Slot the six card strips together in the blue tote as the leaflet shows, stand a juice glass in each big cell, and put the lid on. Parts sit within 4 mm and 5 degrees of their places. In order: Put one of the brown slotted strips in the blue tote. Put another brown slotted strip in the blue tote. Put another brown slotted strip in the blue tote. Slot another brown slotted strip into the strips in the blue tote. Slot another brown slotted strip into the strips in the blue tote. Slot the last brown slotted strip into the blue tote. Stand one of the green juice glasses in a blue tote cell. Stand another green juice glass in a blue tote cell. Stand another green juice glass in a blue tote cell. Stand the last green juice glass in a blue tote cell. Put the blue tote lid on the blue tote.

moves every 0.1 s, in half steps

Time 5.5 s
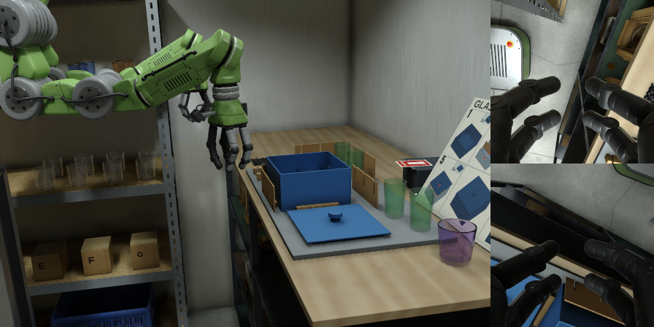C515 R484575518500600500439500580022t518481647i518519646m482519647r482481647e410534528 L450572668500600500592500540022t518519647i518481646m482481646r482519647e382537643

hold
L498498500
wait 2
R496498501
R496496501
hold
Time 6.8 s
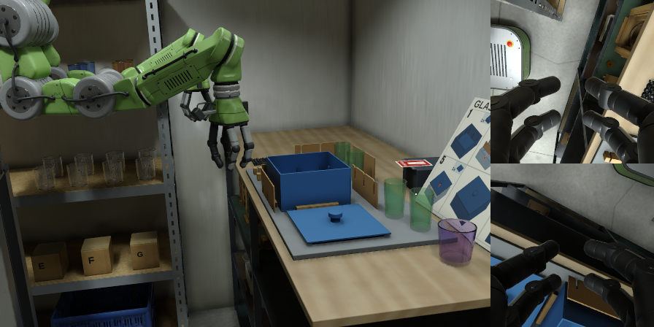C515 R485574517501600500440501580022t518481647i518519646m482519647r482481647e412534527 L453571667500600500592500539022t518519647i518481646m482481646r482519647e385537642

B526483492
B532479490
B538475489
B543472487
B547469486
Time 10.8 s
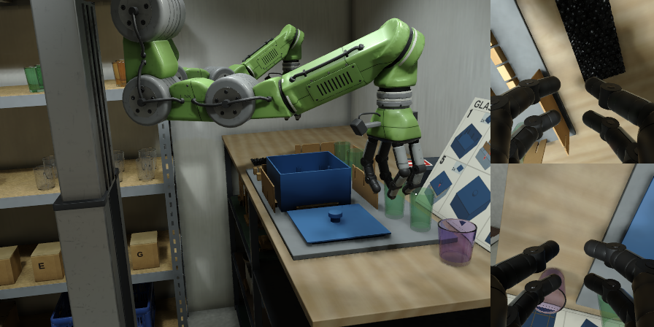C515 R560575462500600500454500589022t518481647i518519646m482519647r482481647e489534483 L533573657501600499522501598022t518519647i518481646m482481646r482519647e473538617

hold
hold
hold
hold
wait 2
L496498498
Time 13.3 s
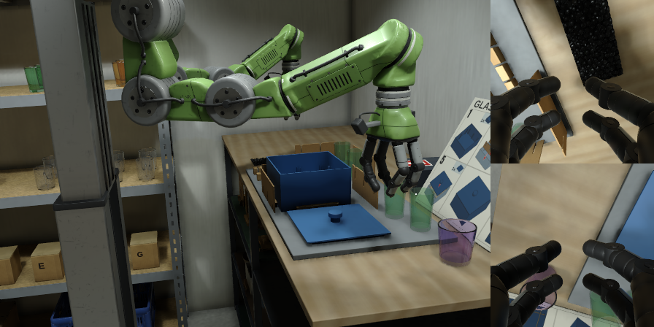C515 R560575467500600500447500585017t518484647i518517646m482517647r482483647e488534485 L533572657500600500522500598022t518519647i518481646m482481646r482519647e473538617

R507502590500466500500t500504499i500496499m500495499r500505499
R506502596500462500500t500509496i500487495m500487495r500513495
R506502596500462500500t500499500i500499500m500499500r500501500
R507504594502462500500t500497501
R507504594502462500500t500495502
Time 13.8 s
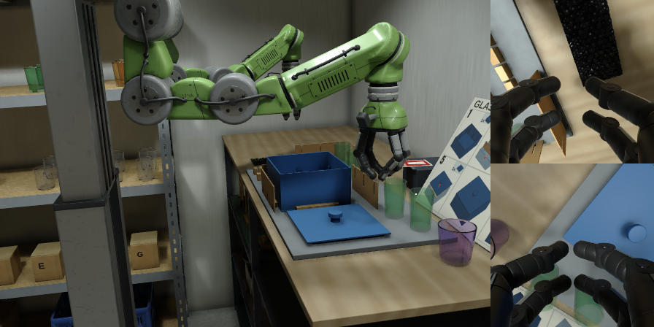C515 R563576492500600499422500563007t518488646i518511645m482510646r482490646e489534494 L533573657500600500522500598022t518519647i518481646m482481646r482519647e473538617

R509504594502462498500m500503501r500497501
R508504596502462498500
R507504594502462500500
R506502596500462500500
R507504594500462498500
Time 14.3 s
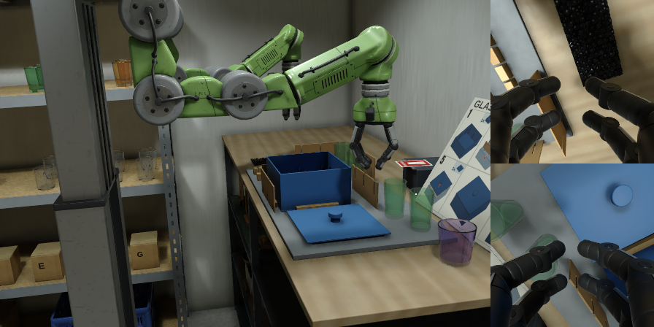C515 R566577518500600499405500531010t518486647i518513646m482513646r482487646e492533504 L533573657500600500522500598022t518519647i518481646m482481646r482519647e473538617

R507504594502462498500
R507502594502464500500
R507502594502462498500
R507506590502464498500
R506512582502468498500
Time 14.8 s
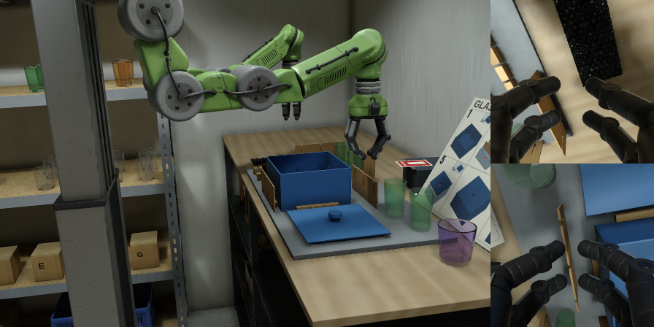C515 R569579544500600499400500497010t518486647i518513646m482513646r482487646e498531515 L533573657500600500522500598022t518519647i518481646m482481646r482519647e472538617

R505524553502478498500
R501536520502490498500
R498526500
R497508495
hold
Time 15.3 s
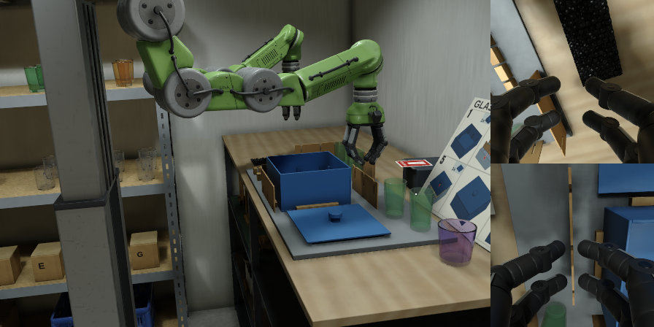C515 R569585551500600500401500486010t518486647i518513646m482513646r482487646e499533519 L533573657500600500522500598022t518519647i518481646m482481646r482519647e472538617

R498498498
R498502498
R501516496
R503530494
R501534494e502510500
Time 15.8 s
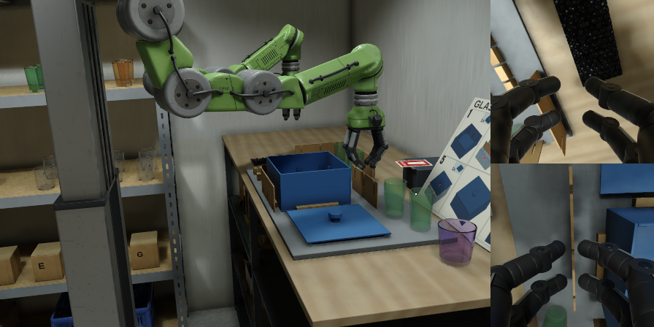C515 R570588551500600500401500487010t518486647i518513646m482513646r482487646e500535519 L533573657500600500522500598022t518519647i518481646m482481646r482519647e472538617

R499532496t500503500i500498500m500498500r500502500e500508500
R494526497t500505500i500496500m500495500r500505500
R494518497t500505500
R496510497t500505500i500496500m500495500r500505500
Rt500505500i500496500m500495500r500505500
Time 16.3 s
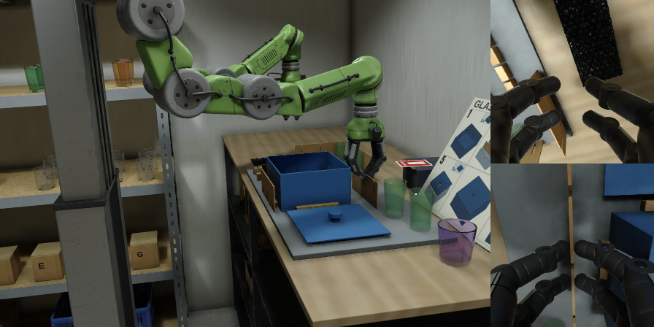C515 R569595551500600500401500487002t518492647i518509646m482509647r482491647e499537518 L533573657500600500522500598022t518519647i518481646m482481646r482519647e472538617

Rt500500499i500496500m500500499r500505500
Rt500503498i500496498m500495498r500504498
Rt500509495i500488494m500486493r500512493
Rt500515493i500480489m500478489r500520488
R498500498t500516493i500479489m500477488r500522488
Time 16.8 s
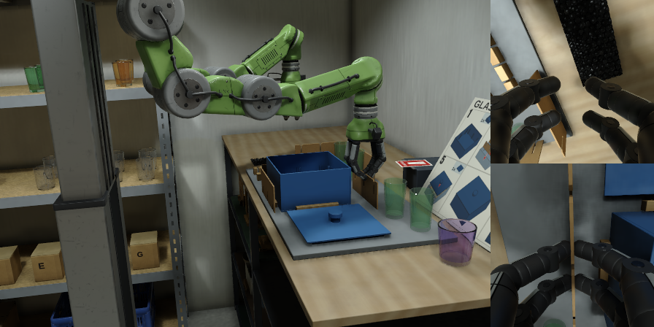C515 R570595551500600500401500487000t518494646i518507646m482507646r482494646e499537518 L533573657500600500522500598022t518519647i518481646m482481646r482519647e472538617

Rt500515493i500479489
R498486498
R496466497r500521489
R494440499
R490418503500502500500
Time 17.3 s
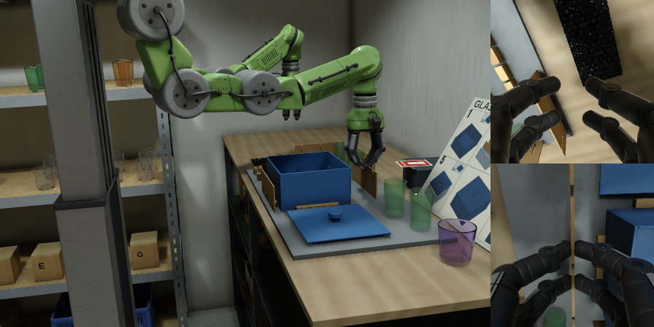C515 R569586551501600500401501487000t518494646i518508646m482507646r482494646e499535518 L533573657500600500522500598022t518519647i518481646m482481646r482519647e472538617

R475410508500506500500
R455414518500510502500
R437430527500514502500
R424452534500516502500
R426476534500516502500
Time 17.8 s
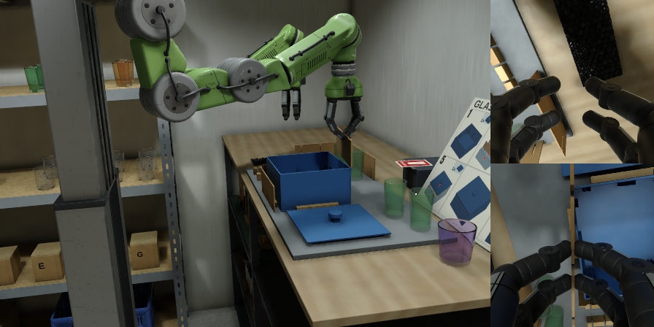C515 R557569557501600500400501497000t518494646i518508646m482507646r482494646e492528520 L533573657500600500522500598022t518519647i518481646m482481646r482519647e472538617

R439490528500512502500
R461498517500508502500
R483500504
hold
R498500498500500502500 L498498498
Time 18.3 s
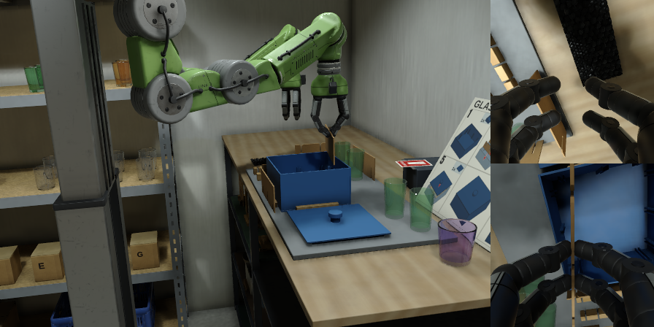C515 R549568561501600500400501503000t518494646i518508646m482507646r482494646e486528520 L533573657500600500522500598022t518519647i518481646m482481646r482519647e473538617

hold
hold
hold
hold
R497500493
hold
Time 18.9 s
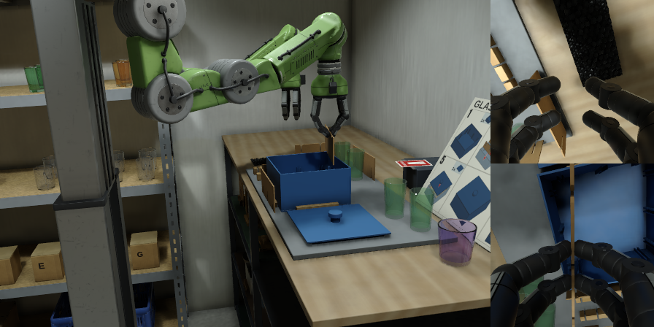C515 R548568561500600500400500503000t518494646i518508646m482507646r482494646e487528520 L533573657500600500522500598022t518519647i518481646m482481646r482519647e472538617

R499498496
hold
hold
R501506496500498500500t500512494i500481490m500481490r500519490
R503514496500496500500t500510495i500485492m500485492r500515492
R501518496500494500500t500508496i500487494m500487494r500512494
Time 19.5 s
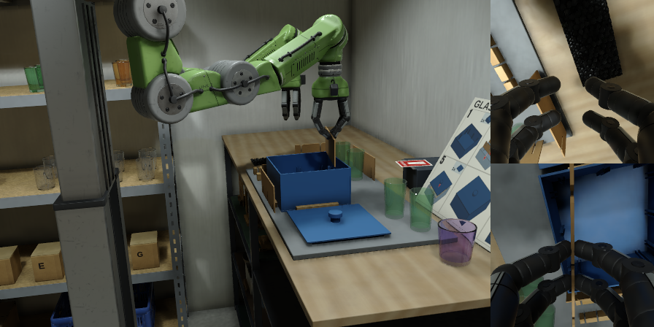C515 R549569561500600500400500502000t518494646i518508646m482507646r482494646e487529520 L533573657500600500522500598022t518519647i518481646m482481646r482519647e473538618

R499518496500490500500t500506497i500489495m500489495r500510495
R498522498500482500500i500490496m500491496r500509496
R498522498500474500500t500505498i500492496m500492497r500508496
R498528498500480498500m500493497r500508497
R496532497500490498500t500505498i500493497r500507497
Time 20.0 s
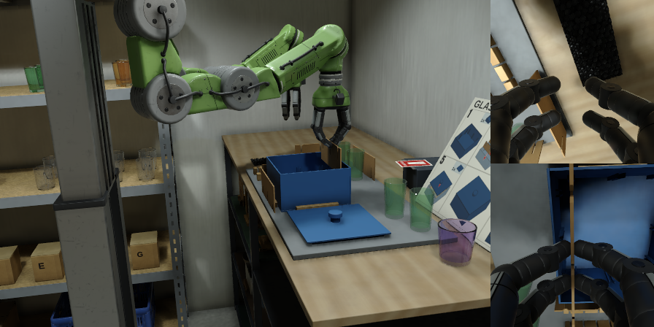C515 R549575561500600499401500487000t518493646i518508646m482507646r482493646e486532520 L533573657500600500522500598022t518519647i518481646m482481646r482519647e473538618

R496530497t500504498m500493497
R496528497503500494500
R494528497505500480500i500493497m500494497r500507497
R492526497505500468500e447548476
R491524495505500462500
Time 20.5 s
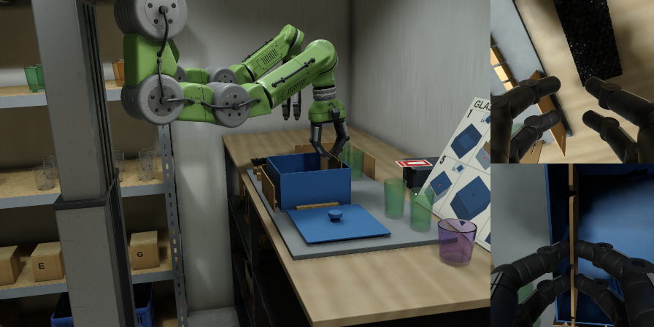C515 R549584561513599501402513484000t518493646i518508646m482508646r482493646e479542517 L533573657500600500522500598022t518519647i518481646m482481646r482519647e473538618

R490522497508500461500i500494497m500494498
R492524497508500461500
R494528497505500462500m500495498r500507497
R494530497505500462500i500494498
R494528497507500465500
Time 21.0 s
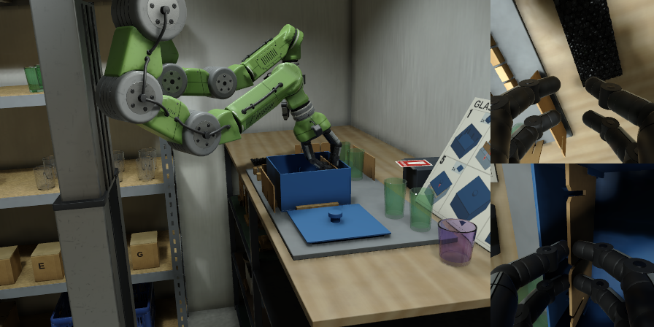C515 R548591561546589506413547486000t518492647i518508645m482508646r482492647e463555507 L533573657500600500522500598022t518519647i518481646m482481646r482519647e473538618

R496524497505500477500
R498518498
R500510498
R500504498
Ri500496499m500496499
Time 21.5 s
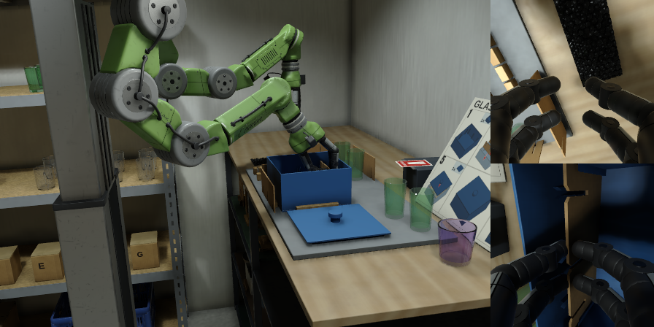C515 R548594561555583508418555487001t518491647i518508645m482508646r482491647e458558504 L533573657500600500522500598022t518519647i518481646m482481646r482519647e473538618

hold
Rt500505498i500497499m500497499r500507497 L503500496500498500500t500497500i500502500m500503500r500497500
Rt500502499i500499500m500499500r500502499 L518504484500490500500t500497499i500504499m500505499r500495499
R500504498t500499500i500501500m500501500r500499500 L536510471500482500500t500487495i500518493m500518493r500482493e521500493
Rt500499500r500499500 L557514458500472500500t500499500i500501500m500501500r500499500e530496490
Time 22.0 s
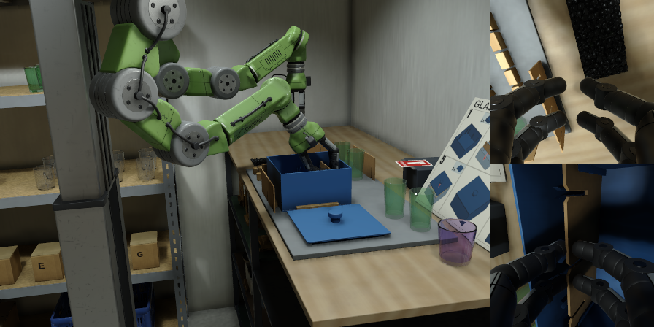C515 R548595561555583508418556487002t518490647i518508645m482508645r482489647e458558504 L538574653500600500512500599004t518511644i518491643m482491643r482509643e475538617

Rt500498500i500503500m500503500r500498500e500500500 L568518449500466500500t500492498i500511496m500511496r500489496e540500488
R499502496t500498499i500503500m500503500r500498499 L570524445500466498500t500505503i500493504m500493504r500507504e540500486
Ri500503500m500503500r500497499 L566526451500468498500
R498496498r500497500 L541534467500478498500t500505502i500493503m500493503
R498492498t500499500r500496501 L516538486
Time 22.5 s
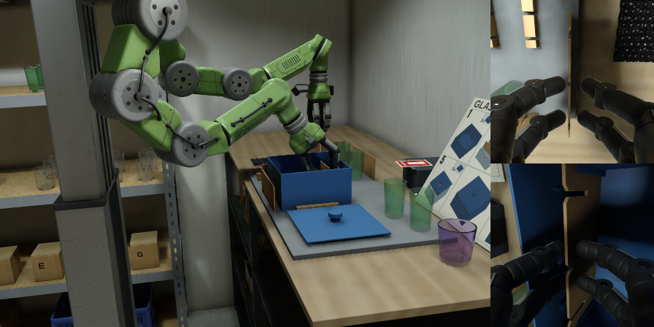C515 R548595560555583508418555487008t518487646i518512645m482511645r482489646e458558504 L554583642499600500486500599013t518515647i518486647m482486647r482514647e485539614

R498484500i500499500m500499500 L501526494
R498474500m500499500r500496501 Lr500501500
R494460497r500495501
R488454496499500504500
R490460497498500514500i500501501m500501501r500501500
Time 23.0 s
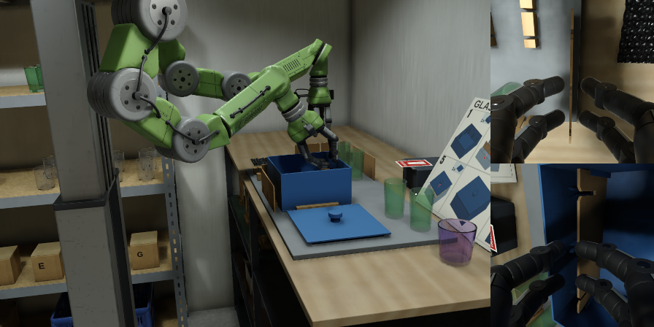C515 R547586560553584508417554487008t518487647i518511645m482511645r482484647e458556504 L554585642500600500486500599014t518515647i518485647m482485647r482515647e485542614

R496470497494500525500i500502501m500502501
R500476498493500533500i500502501
R500476500495500536500 L498500500500498500500
R498478500495500536500
R498478498495500536500
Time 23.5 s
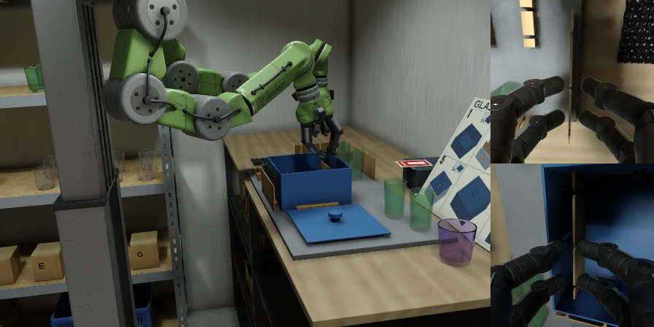C515 R546581560526597504405526485010t518487647i518513646m482512646r482487647e470546512 L554585642500600500486500599014t518515647i518485647m482485647r482515647e485542614

R499478496495500536500
R499478492495500534500
R507482467496500528500
R515488436497500520500
R519494412499500510500
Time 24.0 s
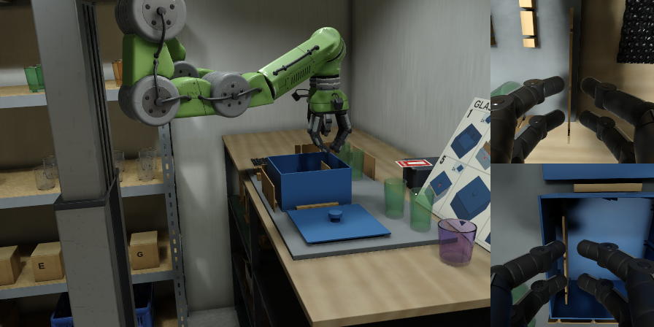C515 R548576551501600501401501484010t518487647i518513646m482512646r482487647e482534515 L554585642500600499486501599014t518515647i518485647m482485647r482515647e485542614

R520498400
R521500398
R523500398498500500500
R525502398
R524502400 L500498500
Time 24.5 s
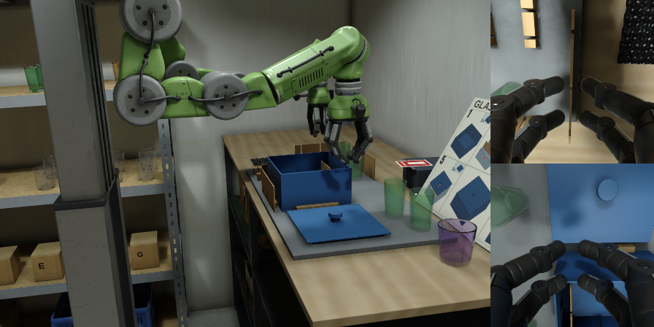C515 R554577524500600501401500484010t518487647i518513646m482512646r482487647e481534505 L554585642500600500486500599014t518515647i518485647m482485647r482515647e485542614

R522500400
R522500400
R522500404
R519500412
R514498429
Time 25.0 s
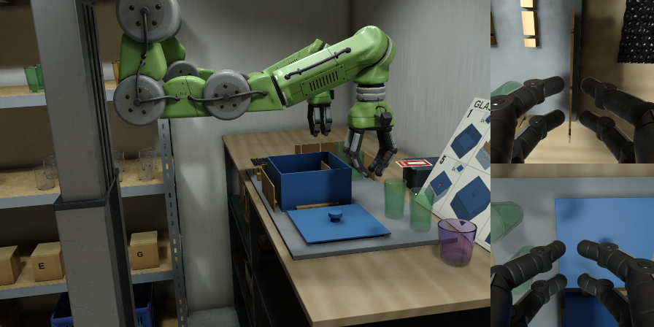C515 R560577501500600501401500484010t518487647i518513646m482512646r482487647e484532497 L554585642500600500486500599014t518515647i518485647m482485647r482515647e485542614

R509498449
R504498474
hold
R498500500
hold
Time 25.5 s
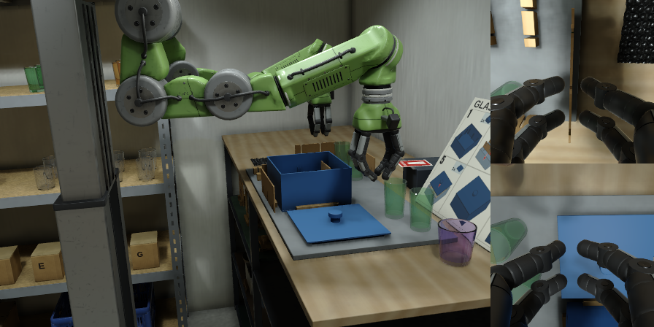C515 R561577494500600500401500484010t518487647i518513646m482512646r482487647e485532495 L554585642500600500486500599014t518515647i518485647m482485647r482515647e485542614

L496502497
L498516498
L501532496502502500500
L500540498
L498538500t500497500i500503500m500503500r500496500
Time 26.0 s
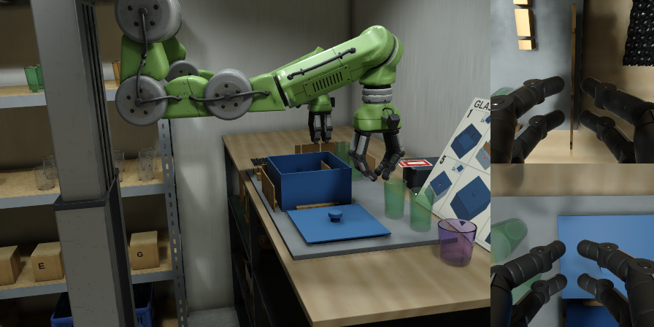C515 R561577494500600500401500484010t518487647i518513646m482512646r482487647e485532495 L554592642500600500486500599014t518515647i518485647m482485647r482515647e484545613

L498528500t500495500i500505500m500505500r500494500
R496498499 L498518500t500495500i500505500m500505500
L498508500t500495500i500505500m500506500r500494500
L496504499t500495500i500505500m500506500r500494500
Lt500495500i500505500m500506500
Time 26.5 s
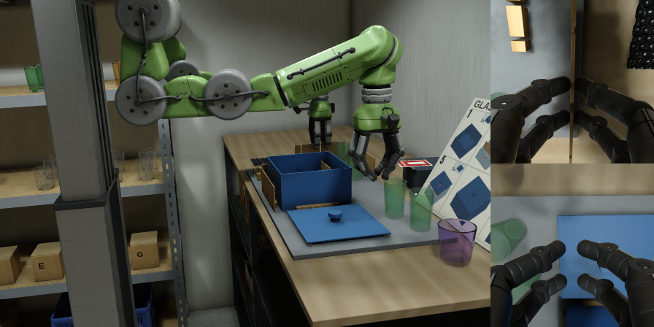C515 R561577494501600500401500484010t518487647i518513646m482512646r482487647e485532495 L554596642500600501486499599001t518508647i518491647m482492648r482508648e484547613

Lt500498499i500504499m500505498r500495498
Lt500492496i500512494m500513493r500486493
Lt500486492i500520488m500521487r500478487
L498496498t500485491i500522487m500523486r500476486
L498476498t500485492i500521488m500523487
L496452497
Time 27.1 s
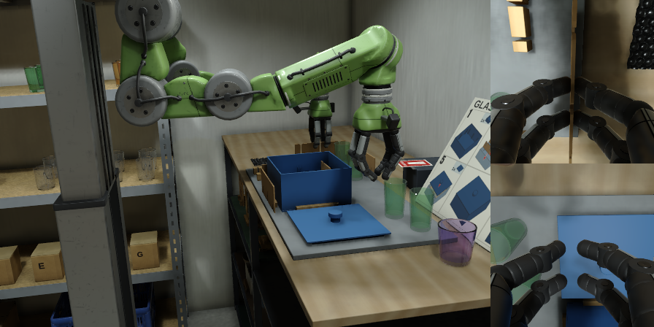C515 R561577494500600500401500484010t518487647i518513646m482512646r482487647e485532495 L555594642500600500486500599000t518506646i518493646m482493646r482506647e484546613

L493426493500502500500t500486493
L490410484500506500500
L483410465500516500500
L473420446502526500500
L467442431504532503500
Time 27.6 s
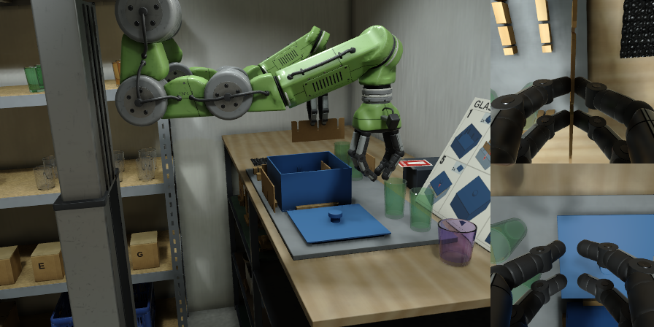C515 R561577494500600500401500484010t518487647i518513646m482512646r482487647e485532495 L551573635501600501498499600000t518506646i518493646m482493646r482506647e481537610

L462464424504534503500
L461482420502536502500
L461494420502536502500
Re502502500 L463500422504536501500e451486465
L463502422504538501500e454496467
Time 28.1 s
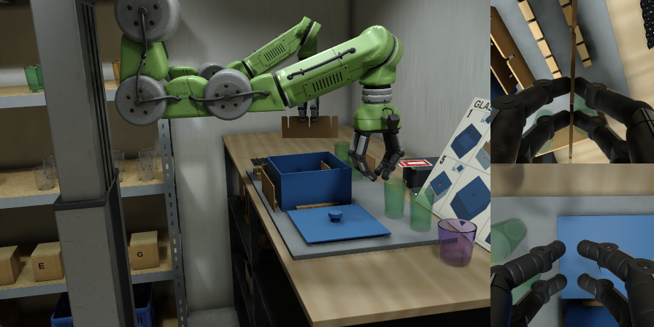C515 R561577494500600500401500484010t518487647i518513646m482512646r482487647e486532495 L542568616502600504526495596000t518506646i518493646m482493646r482506647e469533599

L461500422502538500500e460508472
L461502422502536500500e461514476
Re502498500 L461500422502536500500e465516479
L461502422502536498500
L461500422502536498500
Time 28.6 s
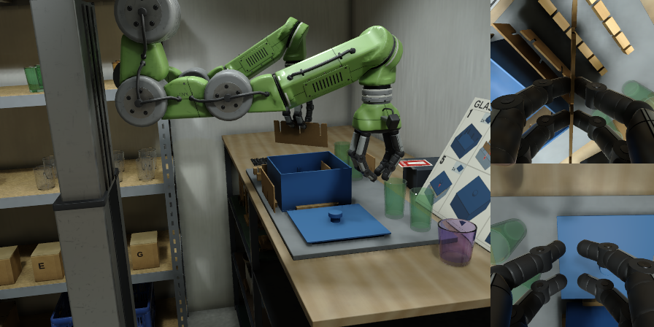C515 R561577494500600500401500484010t518487647i518513646m482512646r482487647e486532495 L532568593506600507559491580000t518506646i518493646m482493646r482506647e457537592

L460500424502536498500
L460500424500536498500
L461500422500536498500
L462502424500536498500
L462502424500536498500
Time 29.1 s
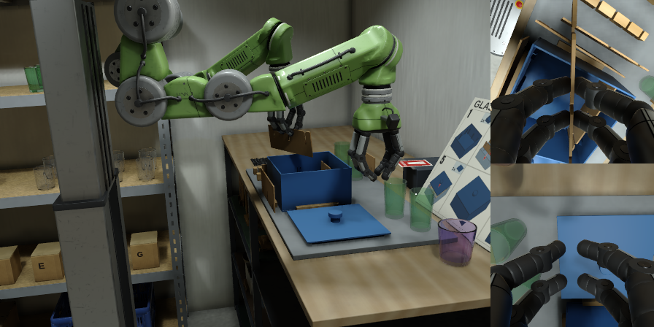C515 R561577494500600500401500484010t518487647i518513646m482512646r482487647e486532495 L523568575511599507580488558000t518506646i518493646m482493646r482506647e448539590

L462502426502536500500
L466502430502534500500
L471500445500526500500
L479500463498518500500
L489500480498510500500
